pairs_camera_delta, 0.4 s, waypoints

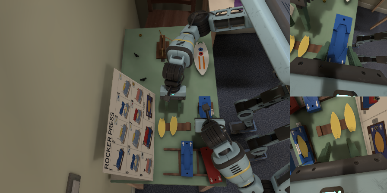R 132 55 1086, 9 75 65, -99 -3 16, 46. L 264 91 1002, 12 -23 97, 99 -1 -13, 51. Base. Camera 1093, -12 -42 -90

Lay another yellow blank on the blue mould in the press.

R: position x=+3 y=+71 z=+1 rotation rx=-4.1 ry=+0.0 rz=+2.0 | L: position x=+12 y=-6 z=+14 rotation rx=+0.4 ry=+0.2 rz=-0.1 grip=-10 | base forward=+0 left=-1 turn_left=+0.0
